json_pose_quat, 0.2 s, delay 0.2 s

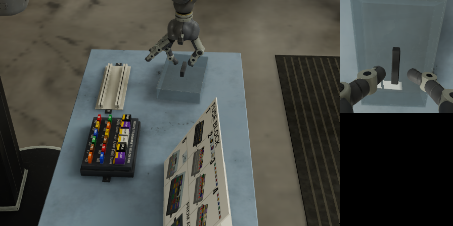R 681 -16 954, 0 0 -100, -97 22 0, 34, tips 0 -30 176, 30 124 157, 0 28 178, -30 122 159. Camera 574 -1607 2027, 3 77 -64, 100 -4 0
{"arm": {"position": [0.681, -0.016, 0.954], "rotation": [0.000, -0.623, 0.782, -0.001], "gripper": 0.034, "thumb": [0.000, -0.030, 0.176], "index": [0.030, 0.124, 0.157], "middle": [0.000, 0.028, 0.178], "ring": [-0.030, 0.122, 0.159]}}

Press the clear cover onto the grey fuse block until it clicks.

{"arm": {"position": [0.682, -0.017, 0.927], "thumb": [0.000, -0.030, 0.175], "ring": [-0.030, 0.126, 0.156]}}
